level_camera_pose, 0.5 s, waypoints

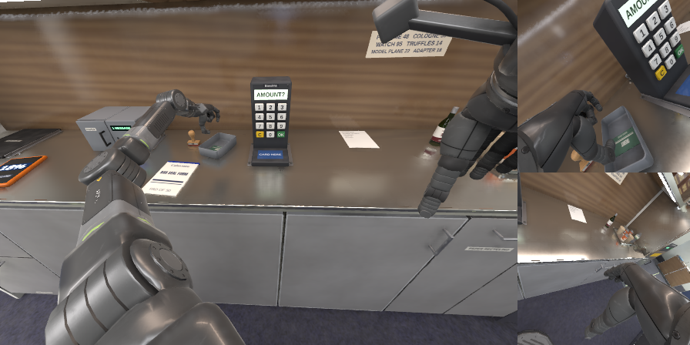R 227 164 189, 0 100 0, 74 0 67, 96, tips 15 -12 123, 21 106 124, 4 106 125, -13 107 122, -28 104 102. L -203 331 782, 15 94 31, -40 34 -85, 40, tips 15 -9 115, 15 -84 117, 6 -44 74, -10 -40 66, -22 -39 59. Camera 471, -2 60 80, 100 3 0
R557541297500600500574500567096t500500500i500500500m500500500r500500500l500500500 L449583445515594531460534415040t500500500i500500500m500500500r500500500l500500500

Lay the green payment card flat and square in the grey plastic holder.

L449583445515594530460534415040t500499499i501500500m500500499r500499499
